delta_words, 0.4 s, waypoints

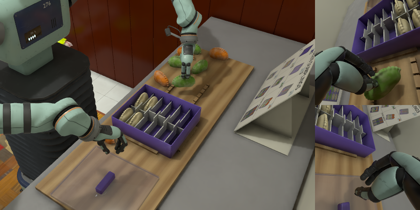R -122 715 577, 0 100 0, 94 0 33, 15, tips 13 26 105, 18 53 106, 3 53 105. L 108 731 949, 0 100 0, -1 0 100, 2, tips 13 -32 104, 18 -46 105, 4 -46 106. Base. Camera 842, 1 68 73, 100 -1 0

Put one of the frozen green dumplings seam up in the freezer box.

R right 0 open 1t500500500i500500500m500500500 L left 22 up 45 near 29 ccw 14 close 2t500495498i500503499m500502499 B500500500
